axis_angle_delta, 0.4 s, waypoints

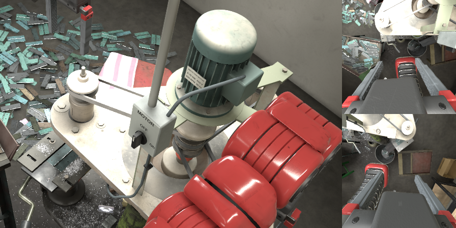R 579 -417 1280, 0 0 -100, 0 -100 0, 80. L 707 94 1250, 0 0 -100, 0 -100 0, 80. Camera 181 -433 1938, 58 28 -77, 60 -78 17

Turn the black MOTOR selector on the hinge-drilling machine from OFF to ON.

left position: 0.1 -0.2 0.0; rotation: -1.00 0.06 0.01 2.5; gripper: 7.4
